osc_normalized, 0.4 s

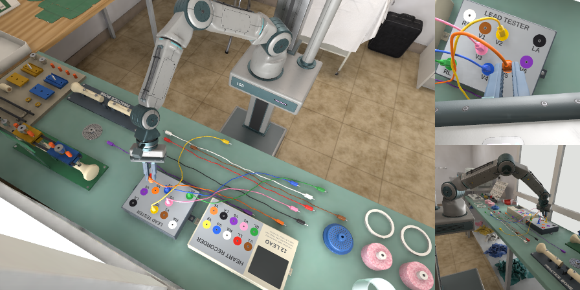R 744 -134 144, 46 25 -85, 47 -88 -1, 12. Base. Camera 951 207 958, -46 -22 -86, -49 87 5

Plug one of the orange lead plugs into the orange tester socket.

[0.025, 0.034, -0.204, 0.010, -0.015, -0.019, 1.00, 0.000, 0.000, 0.000]
